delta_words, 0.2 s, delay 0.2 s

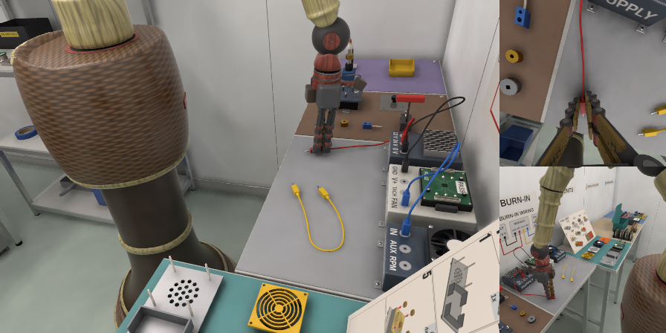R 135 518 797, -7 100 -1, 5 0 -100, 11. Base. Camera 541, -6 58 81, 99 10 0

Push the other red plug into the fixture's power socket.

R right 2 up 28 near 4 tipright 1 close 11 B500500500
